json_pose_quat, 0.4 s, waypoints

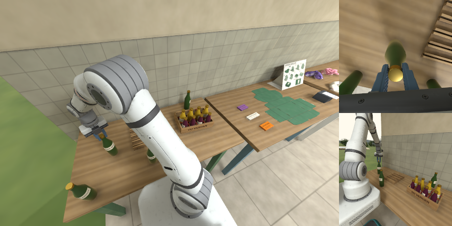R 474 332 222, 0 0 -100, 36 -93 0, 24. Base. Camera -1 119 769, 65 -27 -71, -39 -92 0
{"arm": {"position": [0.474, 0.332, 0.222], "rotation": [0.000, -0.983, -0.184, 0.002], "gripper": 0.024}, "base": [0.000, 0.000, 0.000]}

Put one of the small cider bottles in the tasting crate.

{"arm": {"position": [0.504, 0.182, 0.250], "rotation": [-0.001, -0.983, -0.184, 0.002], "gripper": 0.000}}
